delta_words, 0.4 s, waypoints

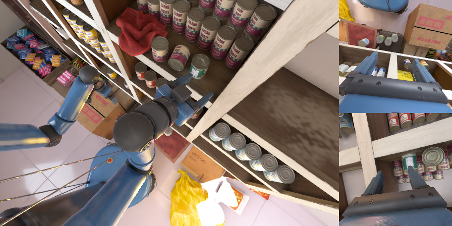R 82 391 194, 66 42 63, -69 0 72, 66. L -325 803 345, 0 100 0, -79 0 62, 94. Camera 1698, 1 95 30, 100 -1 0

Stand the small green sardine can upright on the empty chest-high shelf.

R right 12 down 26 away 46 ccw 27 L right 0
